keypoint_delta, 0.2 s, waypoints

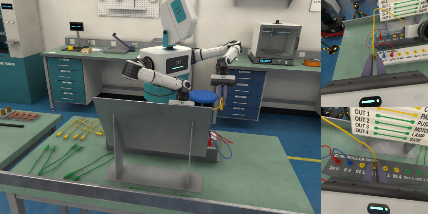R 102 609 1118, -13 66 -74, -99 0 17, 12. L 341 519 1280, -11 69 -72, -99 2 17, 12. Base. Camera 725, 1 39 92, 100 -3 0

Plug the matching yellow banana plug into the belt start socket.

R500506500488500502512500498 L500500500512500498488500502 B500500500
